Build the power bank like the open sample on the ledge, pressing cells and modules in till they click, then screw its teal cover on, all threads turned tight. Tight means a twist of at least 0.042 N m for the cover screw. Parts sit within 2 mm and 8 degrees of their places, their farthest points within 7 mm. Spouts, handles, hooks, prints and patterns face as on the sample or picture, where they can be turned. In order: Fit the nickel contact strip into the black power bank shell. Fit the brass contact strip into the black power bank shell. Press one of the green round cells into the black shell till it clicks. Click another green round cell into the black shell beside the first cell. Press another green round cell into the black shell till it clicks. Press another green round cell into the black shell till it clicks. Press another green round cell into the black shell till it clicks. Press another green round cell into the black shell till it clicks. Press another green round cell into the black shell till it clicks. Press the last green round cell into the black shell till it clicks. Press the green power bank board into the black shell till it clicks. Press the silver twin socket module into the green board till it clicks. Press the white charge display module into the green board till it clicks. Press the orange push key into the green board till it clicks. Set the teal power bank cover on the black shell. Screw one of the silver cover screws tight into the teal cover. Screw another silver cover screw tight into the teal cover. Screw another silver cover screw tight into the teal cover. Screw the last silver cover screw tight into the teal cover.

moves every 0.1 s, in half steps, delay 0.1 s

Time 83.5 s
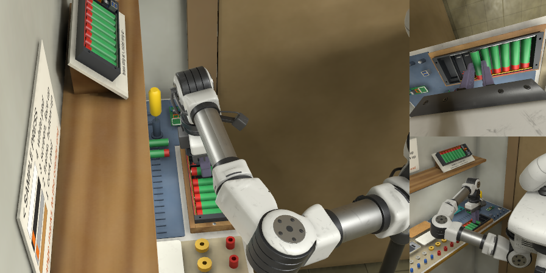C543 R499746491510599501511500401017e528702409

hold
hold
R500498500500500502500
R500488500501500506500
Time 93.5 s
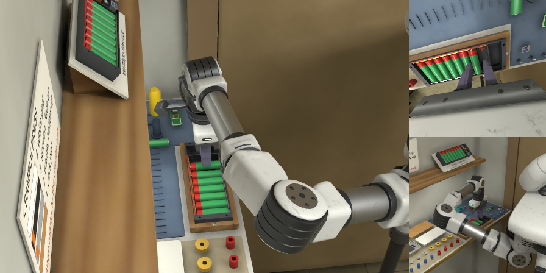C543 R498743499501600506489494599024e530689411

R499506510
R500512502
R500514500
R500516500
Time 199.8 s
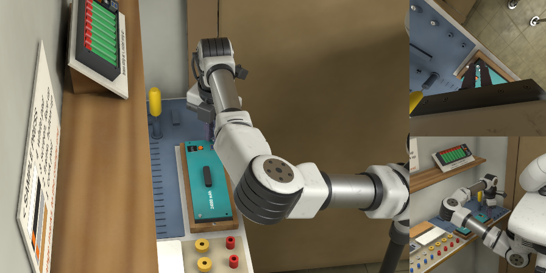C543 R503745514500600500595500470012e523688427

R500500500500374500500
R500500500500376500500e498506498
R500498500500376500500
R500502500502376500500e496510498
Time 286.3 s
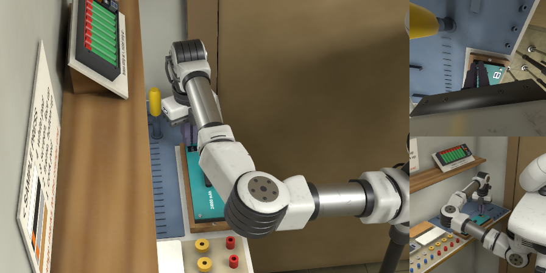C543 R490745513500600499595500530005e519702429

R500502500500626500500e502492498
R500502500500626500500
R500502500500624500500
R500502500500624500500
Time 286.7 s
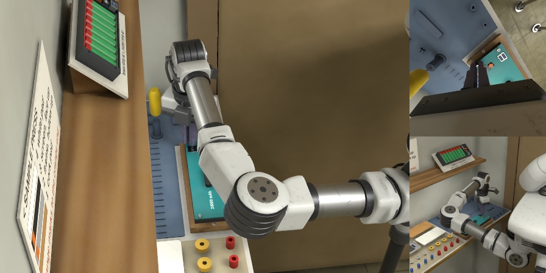C543 R490745513500600500583500444005e519702429

R502502500500626500500e502490500
R502502500500626500500
R500502500498624500500
R500502500498624500500
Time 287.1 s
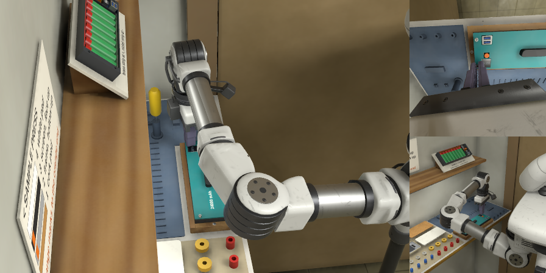C543 R490745513500600500508500400005e519702429

R500502500500624500500e502490500
R500500500500612500500
R500500500500594500510
R500500500500558500507
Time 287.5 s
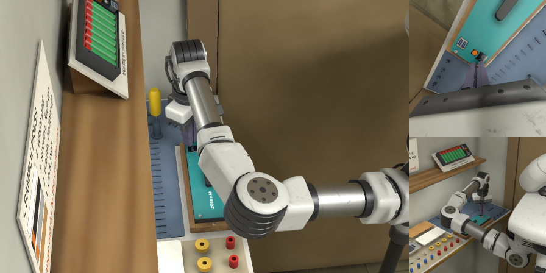C543 R490745513500600500432500427005e519702429

hold
hold
hold
hold
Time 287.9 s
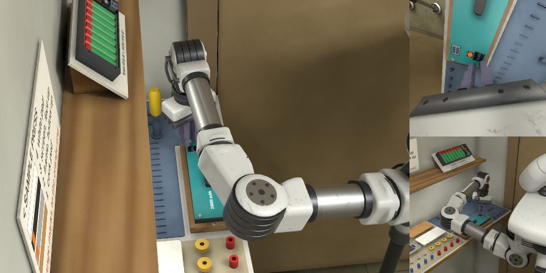C543 R490745513500600500420500440012e519702429

R500500500500494500500
R500500500500464500500
R500500500500428500500
R500500500500398500500
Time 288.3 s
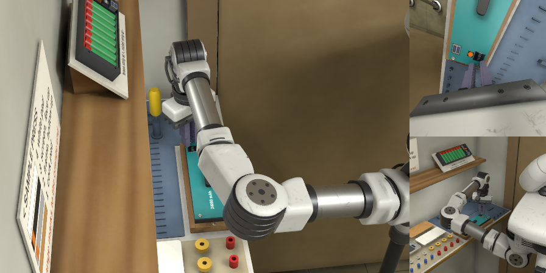C543 R490745513500600500432500427012e519701429

R500500500500382500500
R500500500500376500500
R500500500500376500500
R500500500500376500500e508470499
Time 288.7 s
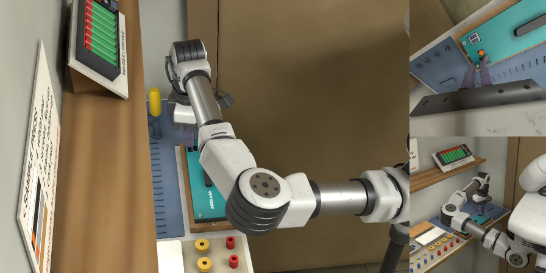C543 R490745513500600499508499400012e520697429

R500500500500376500500
R500500500502374500500
R500500500502374500500
R500500500500376500500
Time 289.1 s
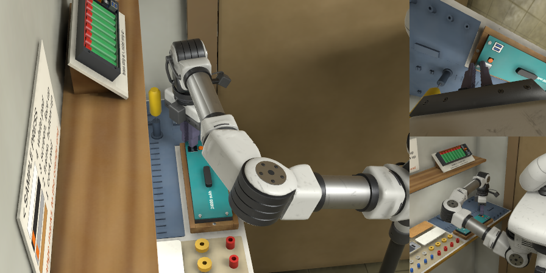C543 R490745513500600500583500444012e522690429

R500500500500376500500e504490501
R500500500500374500500
R500500498502374500500e502496498
R500498500502376500500e498506498
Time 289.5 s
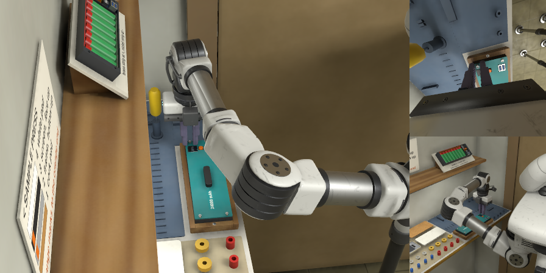C543 R490745513500600499595500530012e523688429

R500500500500376500500
R500502500500376500500e498504502
R500500500500376500500e498504500
R500500500502374500500e500500498
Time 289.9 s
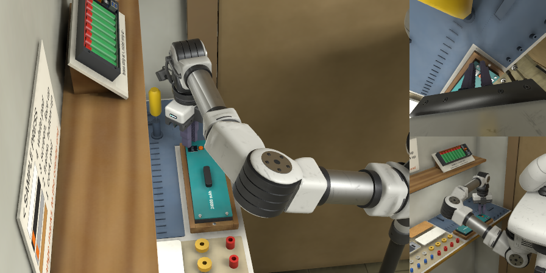C543 R490745513500600499537501593012e522689429

R500500500500374500500e500500500
R500500500500376500500
R500500500500376500500e500502500
R500498500500374500500e498506500
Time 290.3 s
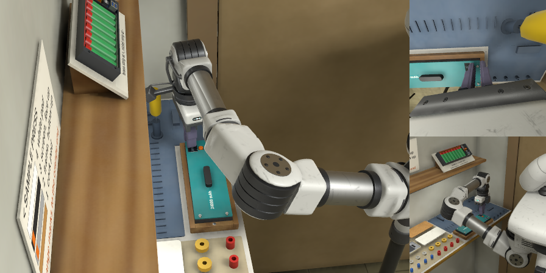C543 R490745513500600499450500587012e523688429

R500500500500376500488
R500500500500388500500
R500500500500406500500
R500500500500442500500
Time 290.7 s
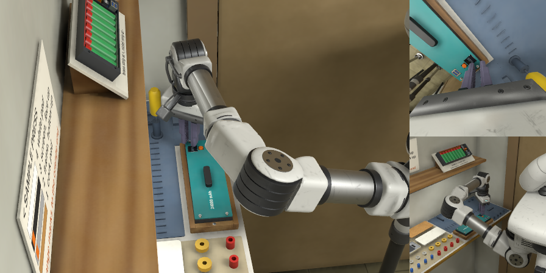C543 R490745513500600499402500521012e524685430

hold
hold
hold
hold
hold
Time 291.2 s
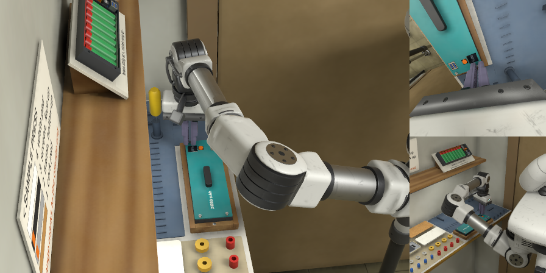C543 R490745513500600499400500504005e524684430

R500500500500536500500
R500500500500576500500
R500500500500604500500e489534494
R500500500500618500500
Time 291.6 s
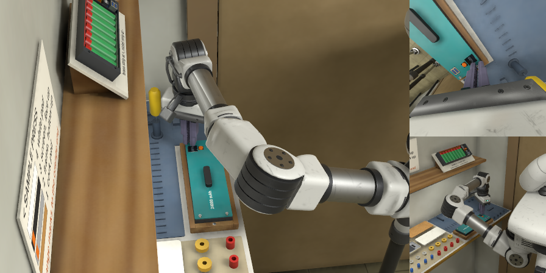C543 R490745513500600499412500547005e523688429

R500500500500624500500
R500500500500624500500
R500500500500624500500
R500500500500624500500
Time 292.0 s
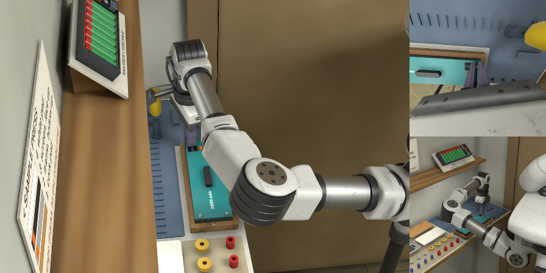C543 R490745513500600500481500598005e521694429

R500500500500626500500
R500500500500626500500
R500500500500624500500
R500500500498624500500e491528505
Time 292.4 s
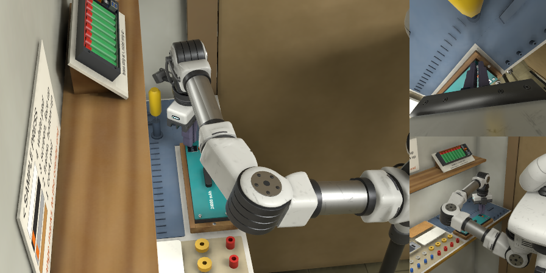C543 R490745513500600500565500576005e520699429

R500500500498624500500
R502500500500626500500
R502500500500626500500e502496496
R500500500500624500500
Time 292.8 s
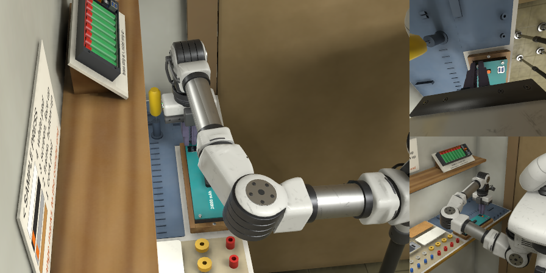C543 R490745513500600500600500496005e519702429

R500500500500624500500
R500500500500624500500
R500500500498626500500e500498502
R500500500498626500500e504480499
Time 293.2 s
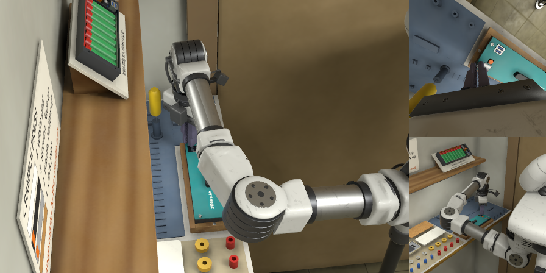C543 R490745513500600500560500420005e519703429

R500500500500624500500
R500500500500624500500
R500500500500626500500
R500500500500624500500e502490500
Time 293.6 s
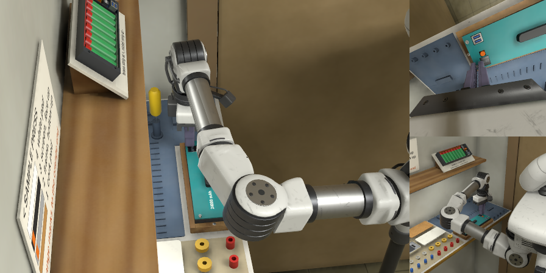C543 R490745513500600500475500403005e518703429

R500500500500612500500
R500500500500594502510
R500500500500558500507
R500500500500522500500
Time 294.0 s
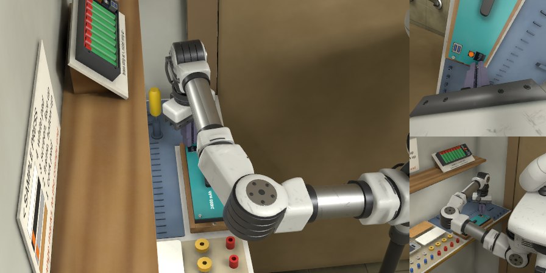C543 R490745513500600500421500439005e519703429

hold
R500500500500494500500
R500500500500462500500
R500500500500426500500
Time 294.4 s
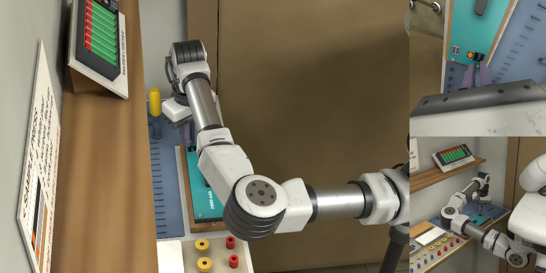C543 R490745513500600500426500432012e519702429

R500500500500398500500
R500500500500384500500
R500500500500376500500
R500500500500374500500
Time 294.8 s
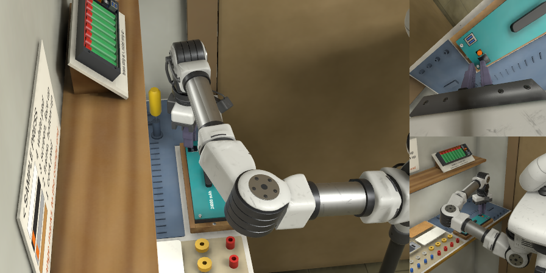C543 R490745513500600499497499400012e520698429

R500500500500376500500
R500500500502376500500
R500500500502374500500e510466499
R500500500500374500500
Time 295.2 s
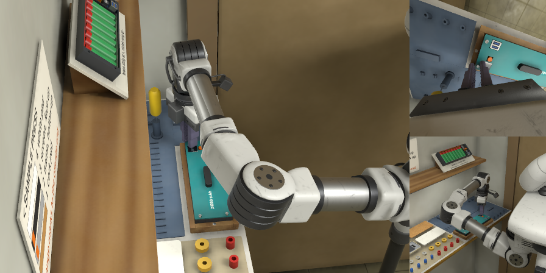C543 R490745513500600500576500435012e521692429

R500500500500376500500
R500500500502376500500e504490501
R500500500502376500500e500502498
R500500500500376500500
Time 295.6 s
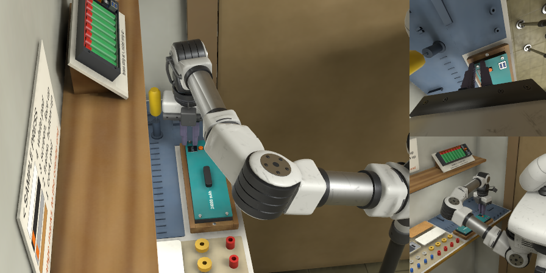C543 R490745513500600500598500519012e522689429

R500498500500374500500e498504500
R500498500500374500500
R500502500502376500500e500502498
R500500500500376500500e500504498
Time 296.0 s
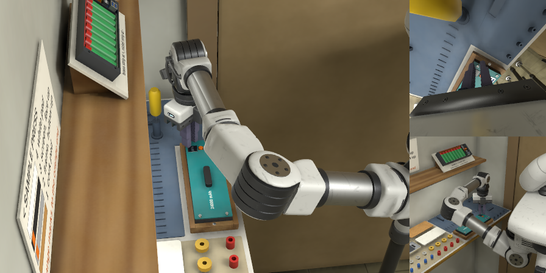C543 R490745513500600499546501589012e523688429

R500500500500374500500
R500500500500374500500e498504500
R500500500500376500500
R500502500502376500500e500500498
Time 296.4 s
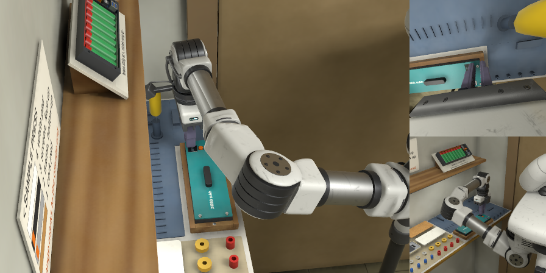C543 R490745513500600499460501592012e522689429

R500500500500374500500e498506500
R500500500500376500500
R500500500500388500500
R500498500500406500500
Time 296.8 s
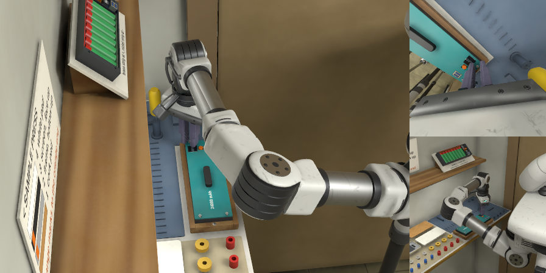C543 R490745513500600499404500529012e523687429

R500500500500442500500
hold
hold
hold
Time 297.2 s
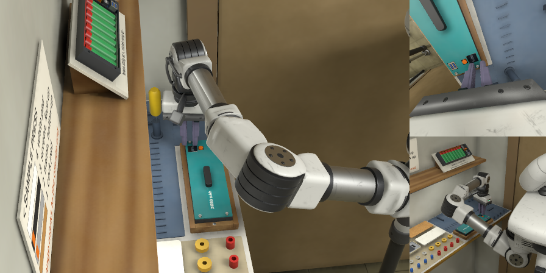C543 R490745513500600499400500504012e524685430

R500500500500500500488
hold
hold
hold
hold
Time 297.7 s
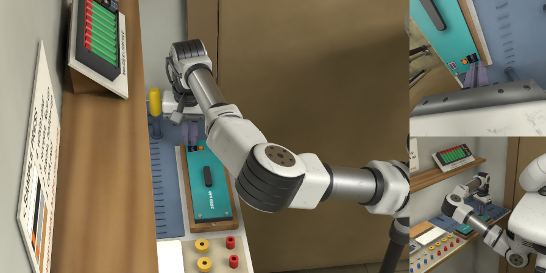C543 R490745513500600499400500503005e524685430

hold
R500500500500520500500
R500500500500554500500e493522495
R500500500500584500500
R500500500500604500500
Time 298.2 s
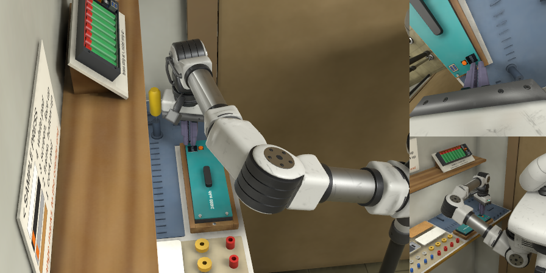C543 R490745513500600499404500528005e523688429

R500500500500614500500
R500500500500618500500
R500500500500618500500
R500500500500618500500
